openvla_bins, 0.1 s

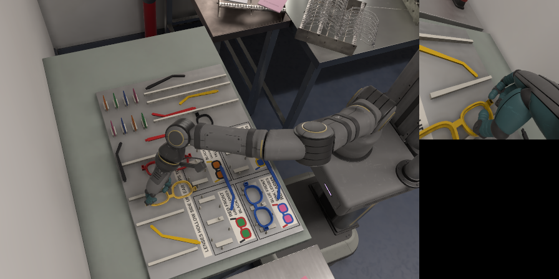R -137 155 1112, -2 51 86, -68 62 -39, 13, tips 14 22 90, 14 57 92, 5 37 62. Base. Camera 1088, 9 -52 -85

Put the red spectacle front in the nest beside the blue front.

130 113 137 126 139 145 40 128 128 128 128 128 128 128 128 128 128 128 128
